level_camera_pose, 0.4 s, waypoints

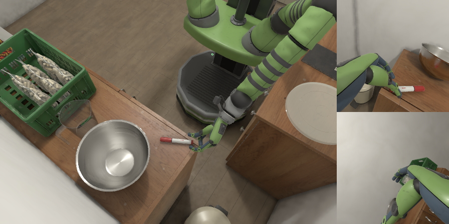R -145 455 853, 14 3 -99, -99 4 -14, 118, tips 15 -28 141, 23 110 144, 6 110 144. L 82 860 326, -73 68 -1, -1 0 100, 20, tips 17 -16 147, 15 -69 144, 6 -33 82. Camera 1696, -1 88 47, 100 1 0
R464614463514503401401504486118t500500500i500500500m500500500 L521715331427568499499500600020t500500500i500500500m500500500

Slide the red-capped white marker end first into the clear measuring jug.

L520721332427568499499500600017t499501499i500502500m499499500
